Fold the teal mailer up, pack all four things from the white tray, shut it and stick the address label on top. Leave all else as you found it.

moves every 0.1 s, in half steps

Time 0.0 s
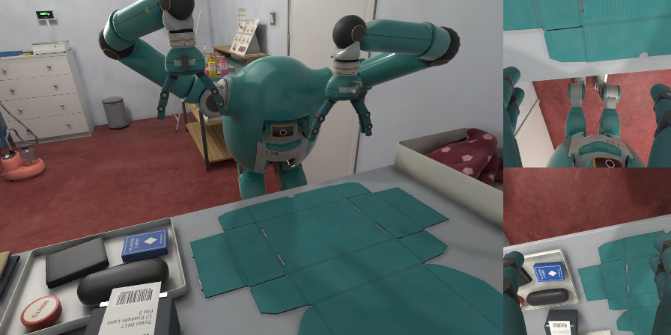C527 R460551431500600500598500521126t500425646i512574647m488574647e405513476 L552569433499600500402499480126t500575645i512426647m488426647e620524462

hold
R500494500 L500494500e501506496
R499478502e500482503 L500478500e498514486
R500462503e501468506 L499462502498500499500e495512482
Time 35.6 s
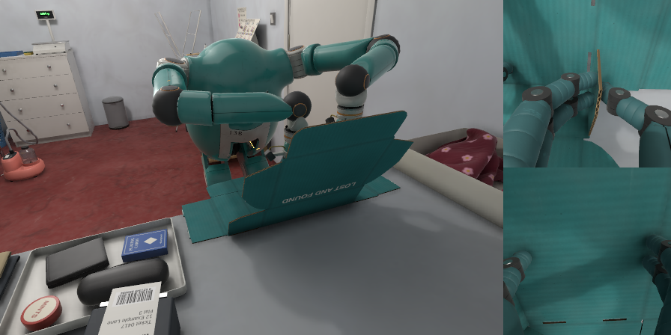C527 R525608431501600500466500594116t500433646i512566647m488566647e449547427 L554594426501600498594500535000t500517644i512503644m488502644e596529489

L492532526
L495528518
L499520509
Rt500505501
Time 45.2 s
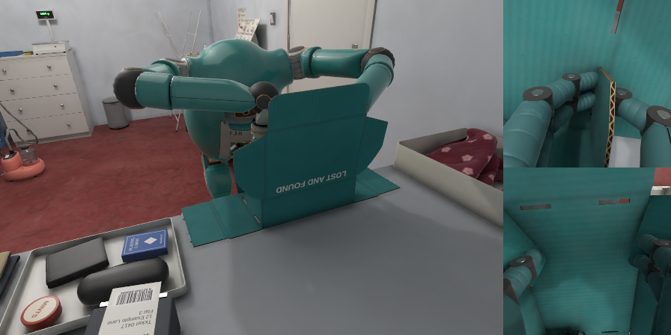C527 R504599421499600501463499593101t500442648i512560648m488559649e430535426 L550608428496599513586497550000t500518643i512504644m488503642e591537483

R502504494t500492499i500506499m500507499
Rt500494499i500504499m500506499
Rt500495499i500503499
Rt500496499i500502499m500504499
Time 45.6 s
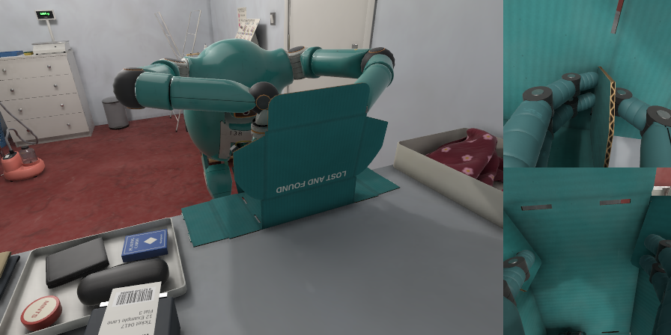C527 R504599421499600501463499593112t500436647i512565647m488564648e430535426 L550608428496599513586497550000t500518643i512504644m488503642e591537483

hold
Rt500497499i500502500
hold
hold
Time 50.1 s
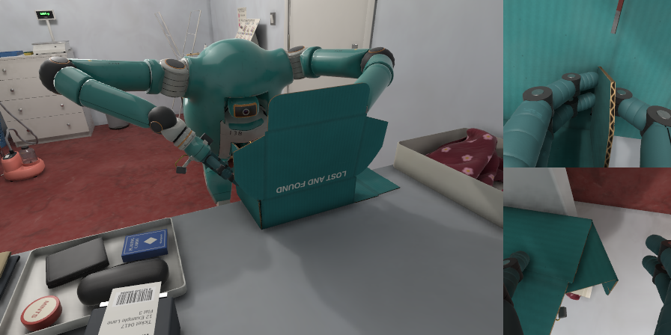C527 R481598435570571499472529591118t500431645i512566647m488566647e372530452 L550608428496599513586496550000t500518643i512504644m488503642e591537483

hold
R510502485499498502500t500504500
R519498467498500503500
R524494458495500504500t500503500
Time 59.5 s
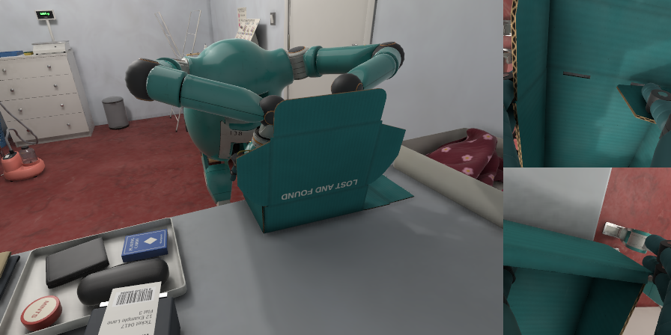C527 R494603424475596515441472576126t500423642i512565647m488566646e437531426 L553600435500600500540500408120t500569646i512434647m488430646e600535492

Rt500500501 L440502467i500498499m500496498
Rt500502501 L451502473t500506498
Rt500503502 L463504479t500502499m500502500e473496479
Rt500505502 L480504486t500498501m500504502
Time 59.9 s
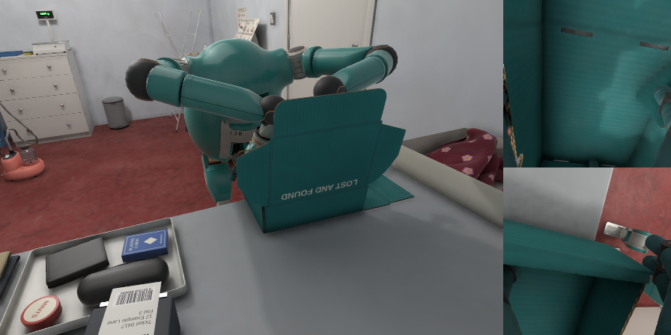C527 R495603424475596515441473576124t500424643i512565647m488566646e438531426 L541600430500600500539500408126t500577642i512430646m488425644e593535485

Rt500506502 Lt500496501i500503501m500505502
Rt500507502 Lt500495502m500506503
Rt500509503 Lt500495502i500504502m500507503
Rt500510503 Lt500496501i500504502m500508503
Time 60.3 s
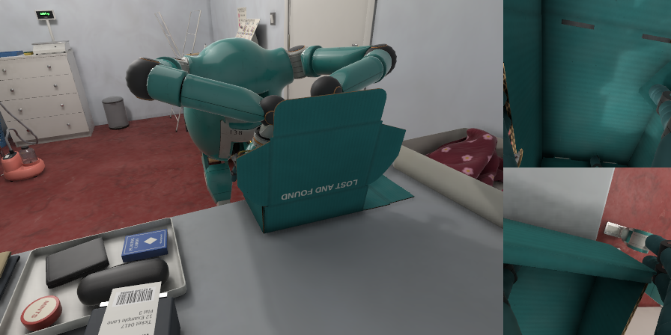C527 R495603423475596515441473576123t500426643i512565647m488566646e438530426 L540600430500600500539500408126t500572644i512430646m488426644e592535484

Rt500511503 Lt500498501
Rt500512504 Lt500495502i500506502m500509503
Rt500513504 Lt500492503i500509502m500511503
Rt500515504
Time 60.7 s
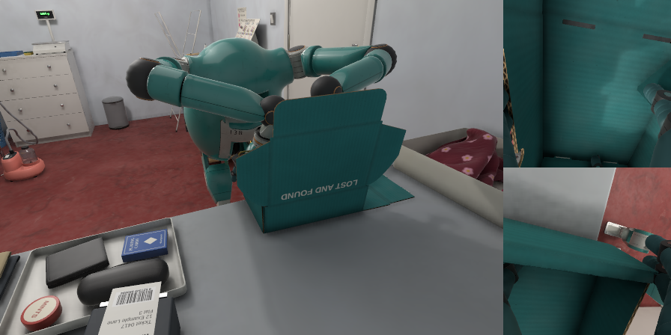C527 R495603423475596514441473576122t500427644i512565647m488566646e438531426 L540600430500600500539500408118t500567647i512432647m488430645e592535484

Rt500516504
Rt500517504 Lt500501500i500503501m500505502
Rt500517504 Lt500504499i500501501m500504502
Rt500518504 L504504505500500500500t500505499m500503502
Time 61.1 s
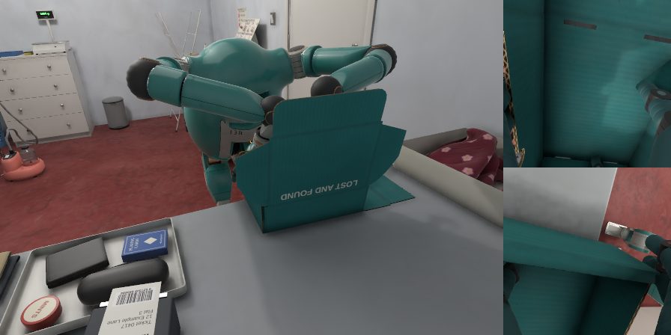C527 R495603423475596514441473576120t500429644i512565647m488566646e438531426 L540600430500600500539500408114t500564648i512434647m488431646e592535484

Rt500519504 L504506525502504501500t500505499i500500501m500503502
Rt500519505 L504508549506508502500
Rt500520505 L504506571509512501500t500501499i500501499m500502500
L504506581510514502500t500501499i500498499m500499500
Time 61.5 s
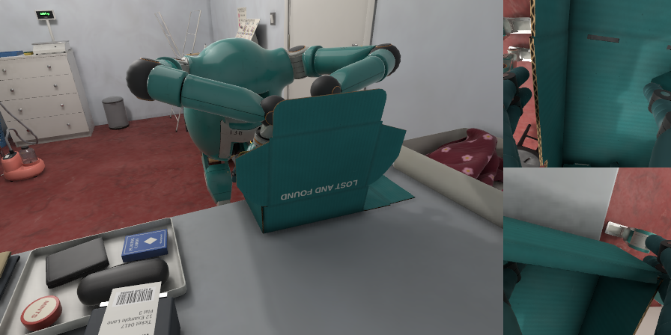C527 R496603422476596514441474576119t500430644i512565647m488566646e438530426 L541601440499600503533504406117t500568647i512435648m488434647e597535489

Rt500521504 L503508583510514502500t500501499m500498499
L502506560508510503500
Rt500514503 L500502524
Rt500510502
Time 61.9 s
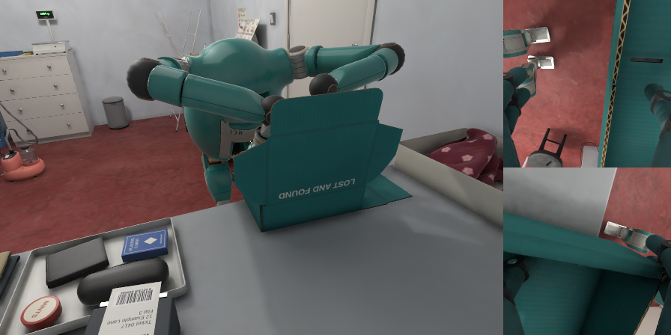C527 R496603423475596515440473575110t500440647i512566647m488567646e438531427 L541602453497600508526508404119t500569646i512433647m488432647e602535494

Rt500508502m500498501
R500502497500500500500t500507502 L501502498500500500500
Rt500505502
R498502499t500501501m500497501
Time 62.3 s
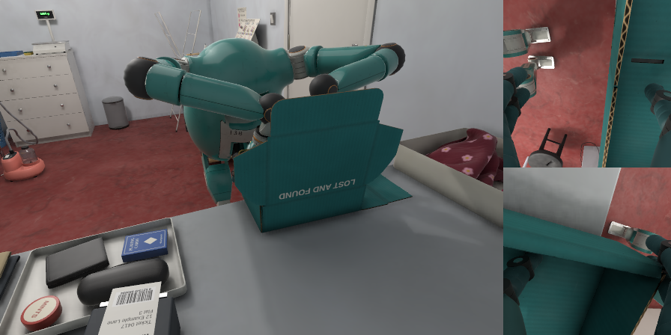C527 R496603423477597512439476576105t500444648i512566647m488567647e437530427 L541602453497600508526509404120t500569646i512433647m488432647e602535494

Rt500497500
Rt500495499 L500500500
R496506502505502503500t500494498 L496500512
R490516508510502510500t500493498 L488500545503504500500
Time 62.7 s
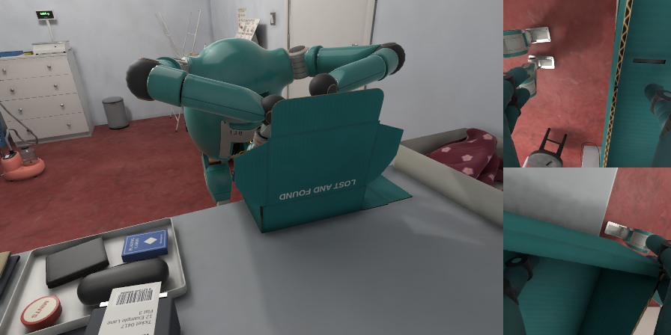C527 R496603423475596515440473575108t500441648i512566647m488565647e438530427 L541602454497600508526509404120t500569646i512433647m488432647e602535494

R486524510512500511500t500493498 L484500565504504501500
R487526508510500510500t500494499 L486500551
Rt500495499m500501499 L488502531
Rt500495499 L491502520
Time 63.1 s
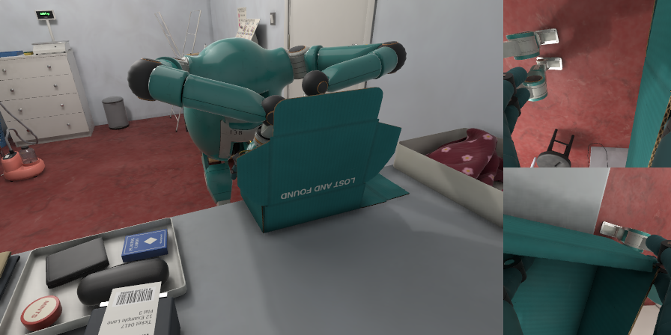C527 R495603424474595517441470575112t500436646i512566647m488565647e439531427 L538602465498600509524510403123t500572645i512433647m488432647e604535497

Rt500494499 L494502515t500496501
R488526499509502509500m500501500 Lt500495501
Rt500493500
Rt500493500 Lt500495502
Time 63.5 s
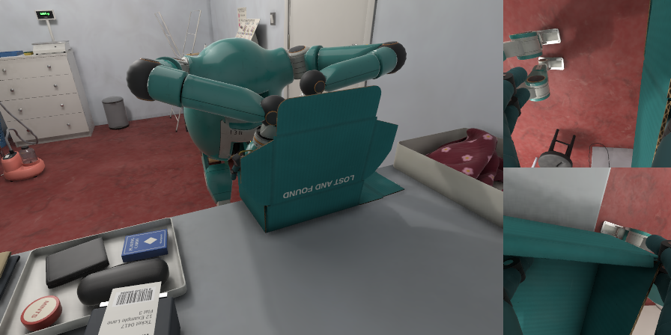C527 R495603424474595517440471574113t500436646i512566647m488566646e438531426 L537602467498599510524510403122t500572644i512433647m488432647e604535497

Rt500492499 Lt500494502
L500502500
Rt500491498 L499502504t500493502
L497502508
Rt500490498 L497502508
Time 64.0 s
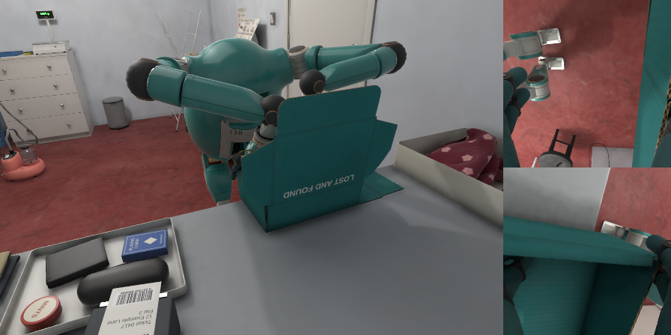C527 R495603425475595517440471574114t500435646i512566647m488566647e438531426 L537602468497600510524510403122t500571645i512433647m488432647e604535497

R490528498 L507502505500496500500t500496501i500504499m500505500
R490534498t500489498 L528500498497488498500t500498501i500504500
R490536498 L553496491491478496500i500504500m500505500
Rt500488497 L576494482485466494500t500496501m500501500
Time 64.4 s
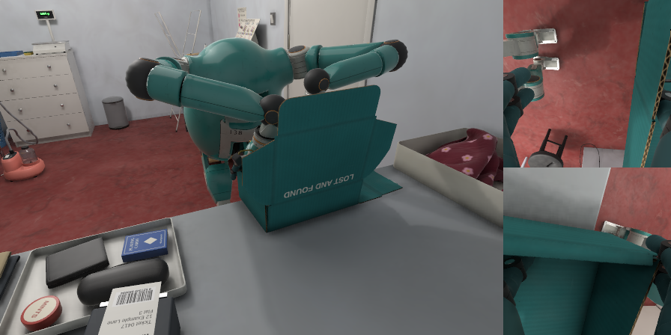C527 R495603425475596516440472575113t500435647i512566647m488566647e438531426 L543601468498600506533506406116t500569645i512436647m488437647e608534502

R490536498 L588494476481464492500t500490502i500506501m500505501e537478565
Rt500487496 L591494468482468490500t500495500i500502500m500501500
L586494458484476491500t500497499m500501500
Rt500487496 L578496447489482492500t500497500i500503500m500504500
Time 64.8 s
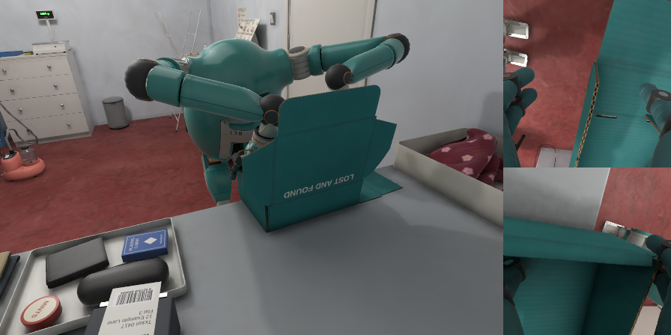C527 R495603425475596515440472575114t500435646i512566647m488566647e437531426 L562599462505600492554491416106t500563646i512440647m488439647e615530515

Rt500486496 L563500444492490494500t500501500i500499500m500500499
L542502447495496497500t500500499m500499500
L523502446
L510504444503500500500
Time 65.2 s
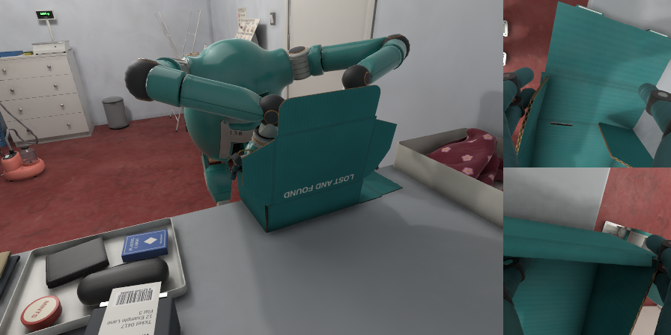C527 R495603425475596515440472575114t500435646i512566647m488566647e437531426 L572599451508599489558486420106t500562645i512439647m488439647e615532515

Rt500485496 L499504446504502501500e480502459
L482504449505504503500
L470506452508506506500t500500501m500502500
Rt500485495 L460506460508512506500
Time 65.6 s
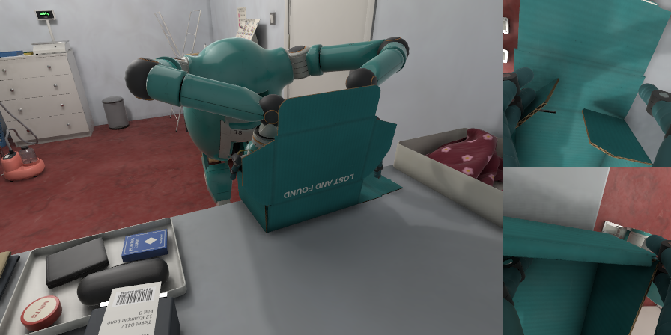C527 R495603425475596516440472575115t500434646i512566647m488566647e437531426 L569599441505600493556492417107t500562645i512439647m488438647e610533505

Rt500484495 L451504466508516506500
L445504471508518503500
L444504475506518502500t500507500i500493500m500492500
L444504475505514503500t500508500i500492500m500489500
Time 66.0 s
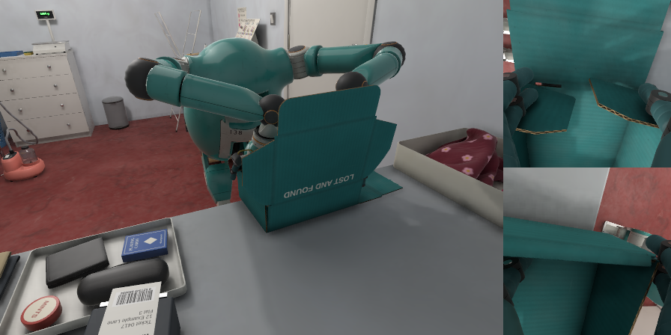C527 R495603425475596516440472575115t500434646i512566647m488566647e437531426 L557600435501600498544498410108t500564646i512437647m488439647e602535495

L445504474505510503500m500488499
Rt500483495 L445504474t500504500m500492499
L447504475t500503499
L460504477e470496474
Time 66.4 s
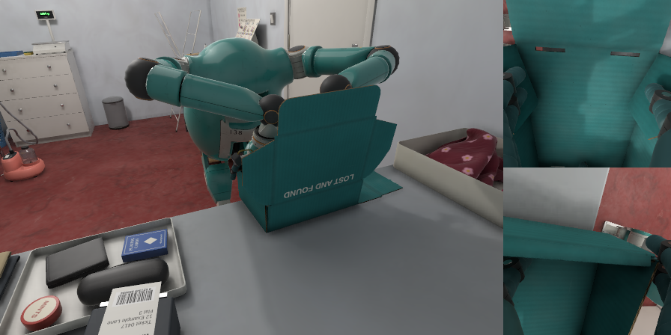C527 R495603425475596516440472575115t500434646i512566647m488566647e437531426 L545600431500600500540500408123t500570646i512431647m488428647e595536486

L475502483m500498499
Rt500483494 L490502490t500502499m500500499
L499504494
Lt500498500i500501500m500501500
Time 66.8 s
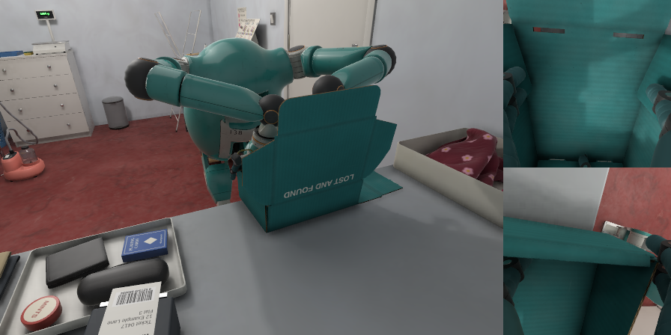C527 R495603425475596516440472575116t500433646i512566647m488566647e437531426 L541600429500600500540500408124t500571645i512431647m488429646e592536484

Lt500494502i500504501m500504502
Lt500492502i500505501m500506502
Lt500495502m500504502
Lt500499500i500501500
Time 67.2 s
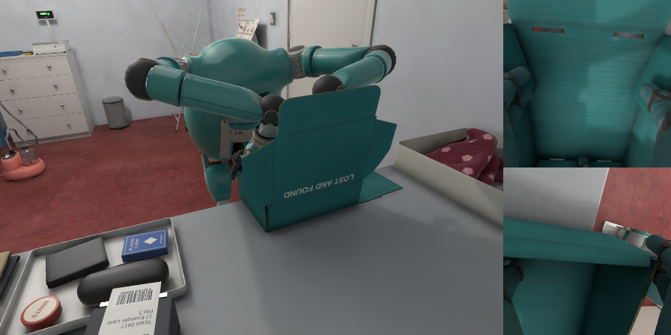C527 R495603425475596516440472575116t500433645i512566647m488566647e437531426 L541599429500600500540500408112t500563647i512435648m488434648e592536484

Rt500484495 Lt500502500m500499500
L508504499t500503499i500498500m500498499
R491536499 L530502506t500505499i500497500m500497499
R490536500 L552502517t500507498i500495499m500495498
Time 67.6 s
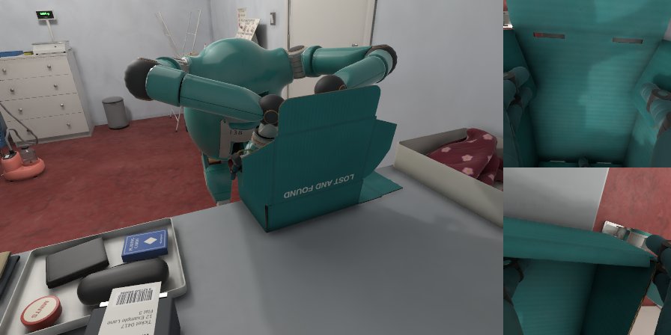C527 R494603425475596515440472575116t500433645i512566647m488566647e437531426 L544599430500600500540500408115t500565647i512433648m488433648e594535486

L575500528t500508499i500495499m500495499
Rt500486495 L587498539499500504500t500508499i500494499m500494499
L582496557493502517500t500506499m500494499
Rt500487496 L570496574487502532500
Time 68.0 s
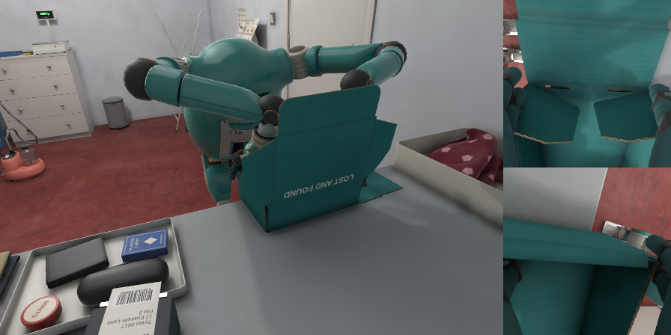C527 R494603425476596515440473575117t500432645i512566647m488566647e437531426 L561598440494600497540500408126t500575646i512427647m488426647e608535502

L562496585485500543500t500501500m500499500
L554496590483500549500t500494500i500505500m500506500
R492534497t500488497 L552500590482500551500
L547508589480498549500i500505500
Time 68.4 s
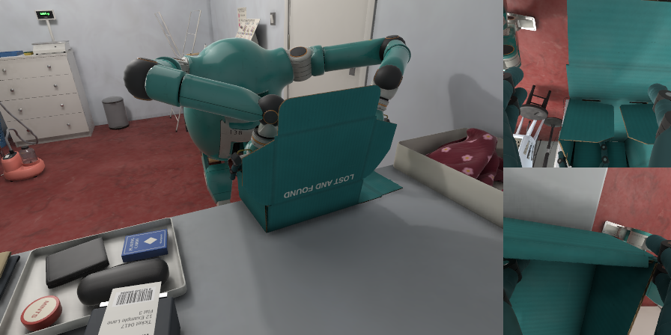C527 R494603425475596515440473575117t500432645i512566647m488566647e437531426 L572597460460590483539500408124t500571646i512430647m488430647e621533539

Rt500489497 L539528584479496547500t500496500i500504500m500504500
L531544578480492542500t500497501i500503501m500503501
L527552573481490541500t500501500i500501500m500501500
Rt500490498 L523556565482490536500t500498501i500502501m500502501
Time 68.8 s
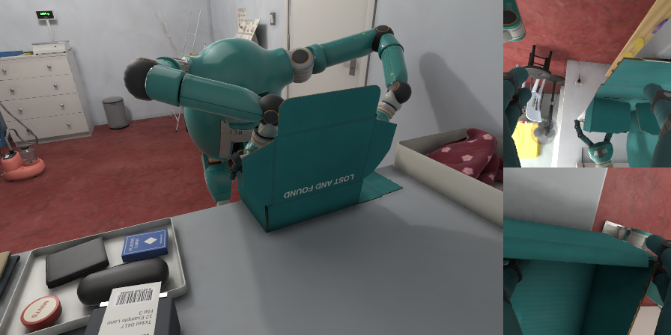C527 R494603425475596515440473575117t500432645i512566647m488566647e437531426 L579605478436569468545500411117t500568646i512434647m488434647e619526561

L518560551484492533500t500491502i500508501m500508501
Rt500491498 L508558530487494525500t500497500i500502500m500502500
L492548501492498514500t500492501i500506501m500506501
Rt500491498 L475532480t500504498i500496499m500496499
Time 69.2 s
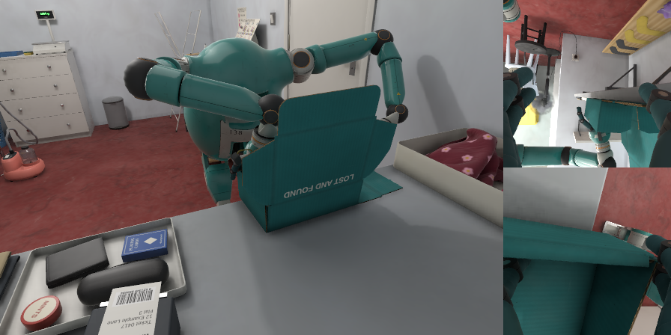C527 R494603425475596515440473575116t500433645i512566647m488566647e437531426 L581616485426553458549500413107t500563647i512438648m488438648e621531561

L465516470i500496499
Rt500491498 L465498473
L478464482500500500500
L494432488499500502500t500501500
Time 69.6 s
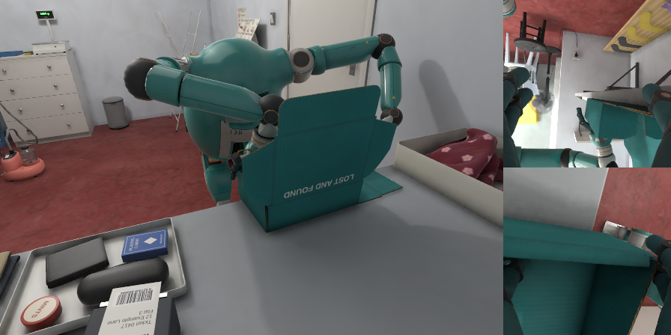C527 R495603425476596515440473575116t500433645i512566647m488566647e437531426 L574615481426553458549500413114t500566645i512435647m488435647e621532559

Rt500491498 L499420480498504503500
L499424467498508506500t500501500
Rt500492498 L492430455498512506500
L486434446496512502500
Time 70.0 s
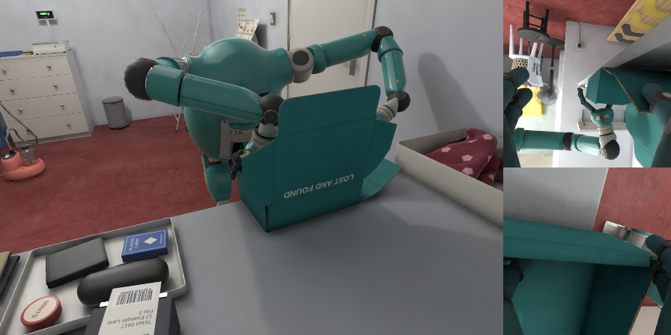C527 R494603425475596515440473575116t500433645i512566647m488566647e437531426 L573597476422549461544500410115t500567645i512435647m488435647e620527560

L476444440491510496500
L467454435486506485500
L458464431488500475500e503500471
L452474432490496469500e502496462
